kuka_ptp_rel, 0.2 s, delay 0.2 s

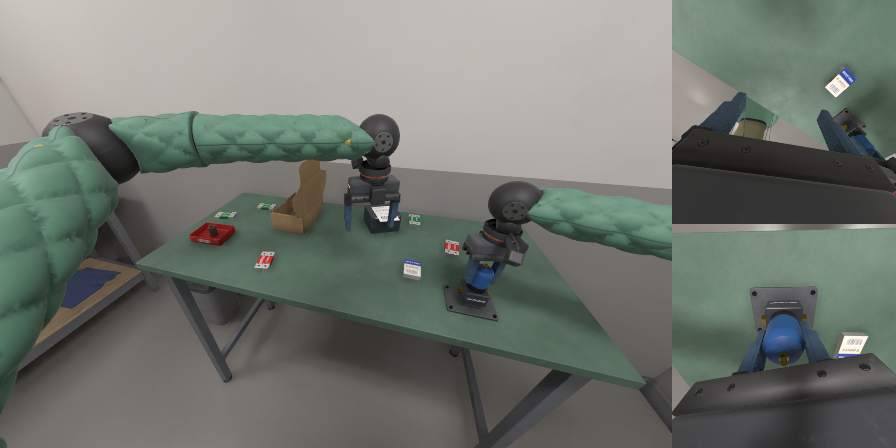R joints -36 94 39 136 94 -90 61, 497 -435 993, 0 0 -100, 21 98 0, 45. L joints 105 13 -90 105 -76 89 -88, 617 -176 1103, 1 0 -100, 0 -100 0, 100. Torso joints 624. Base. Head -9 31. Camera 150 -20 1405, 84 -13 -53, -15 -99 0

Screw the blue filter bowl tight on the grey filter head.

R: PTP_REL {A1 0.82, A2 0.24, A3 -0.91, A4 0.01, A5 0.13, A6 0.21, A7 23.53}
R: GRIP(35.0)
